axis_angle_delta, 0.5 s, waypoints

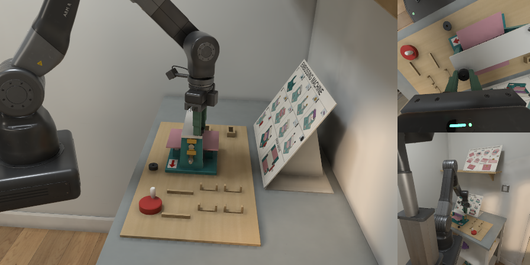R 503 -78 147, 1 0 -100, 66 75 0, 25. Base. Camera 153 -971 600, 33 84 -44, 94 -35 3

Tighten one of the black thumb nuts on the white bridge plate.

position: 0.0 -0.1 0.1; rotation: 0.00 0.01 -1.00 13.7; gripper: 0.0
base: 0.0 0.0 0.0
